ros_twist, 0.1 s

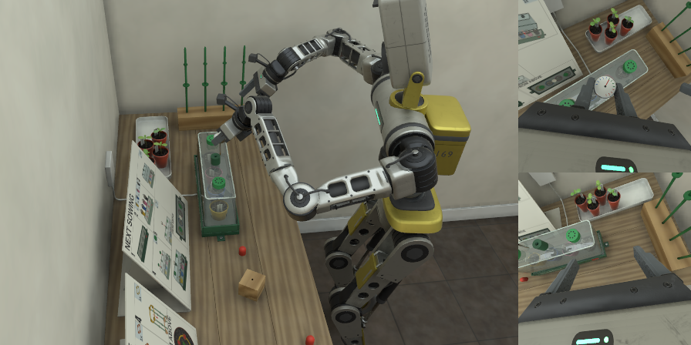R 489 -259 247, 64 6 -77, 10 -100 0, 99. L 554 -43 259, 50 -35 -79, -57 -82 0, 36. Base. Camera 478 1229 1231, -3 -76 -65, -100 -1 5

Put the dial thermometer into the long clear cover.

right_twist: {linear: {x: 0.000, y: 0.000, z: 0.000}, angular: {x: 0.00, y: 0.00, z: 0.00}}
right_gripper: {position: 0.099}
left_twist: {linear: {x: 0.036, y: -0.023, z: -0.043}, angular: {x: 0.00, y: 0.00, z: 0.00}}
left_gripper: {position: 0.026}
cmd_vel: {linear: {x: 0.000, y: 0.000}, angular: {z: 0.00}}
